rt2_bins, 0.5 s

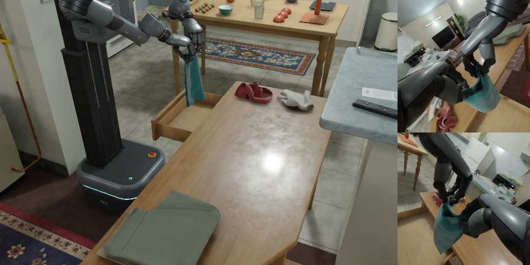R 474 -22 993, 11 17 -98, 87 46 18, 0, tips 20 44 121, 25 61 125, 6 59 124, -13 55 121. L 472 52 1006, 12 -17 -98, -87 46 -18, 1, tips 15 -40 123, 24 -56 125, 6 -58 126, -13 -49 121. Base. Camera 1189 -1383 1657, -36 74 -57, 90 43 -1

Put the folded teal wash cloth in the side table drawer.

0 109 129 108 125 136 128 255 128 128 128 128 128 128 128 128 128 128 127 128 110 130 108 131 136 130 255 128 128 128 128 128 128 128 128 128 128 128 128 128 128 128
